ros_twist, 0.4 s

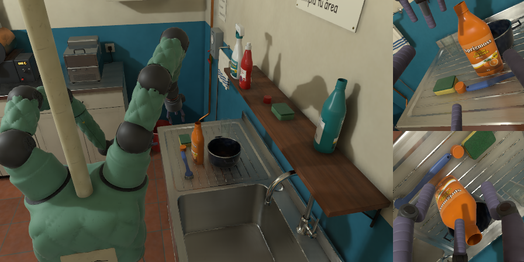R 544 -381 1166, 29 -15 -94, 95 -8 30, 61. L 485 -255 1103, 21 -98 -1, -98 -21 -1, 102. Camera -785 -225 1970, 82 -16 -55, -19 -98 0

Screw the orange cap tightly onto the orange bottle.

right_twist: {linear: {x: 0.103, y: -0.063, z: -0.254}, angular: {x: -0.09, y: 0.18, z: 0.69}}
right_gripper: {position: 0.058}
left_twist: {linear: {x: 0.010, y: -0.025, z: -0.052}, angular: {x: -0.02, y: 0.02, z: 0.03}}
left_gripper: {position: 0.102}
